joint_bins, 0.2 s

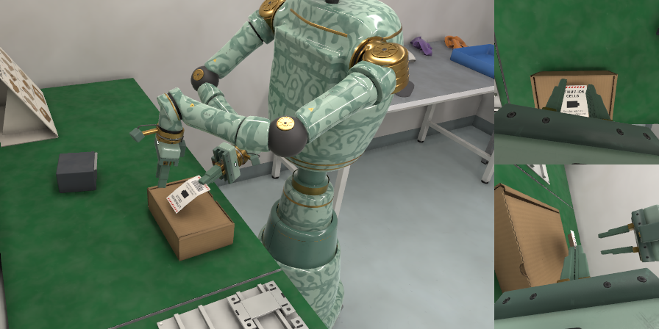R joints 51 16 -110 102 -11 -93 47, 419 37 146, 91 34 -22, 24 -1 97, 0. L joints 71 11 -77 73 91 -102 78, 541 31 188, 18 -3 -98, -23 -97 -1, 36. Torso joints 427. Base. Camera 869 977 880, -45 -71 -54, -87 49 7

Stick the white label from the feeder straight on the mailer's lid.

128 128 128 127 128 128 128 0 128 128 128 128 128 128 128 83 128 128 128 128
